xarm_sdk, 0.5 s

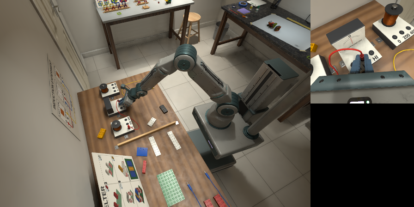R 638 -313 63, 65 -28 -70, -40 -92 0, 10. Base. Camera 597 372 957, -17 -55 -82, -96 29 0
arm.set_servo_cartesian([638.2, -313.2, 62.8, -179.9, -45.2, -23.5])
arm.set_gripper_position(78)
base.move(0.0, 0.0, 0.0)

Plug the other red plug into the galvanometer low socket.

arm.set_servo_cartesian([637.7, -313.2, 49.0, -179.9, -43.2, -23.5])
arm.set_gripper_position(0)
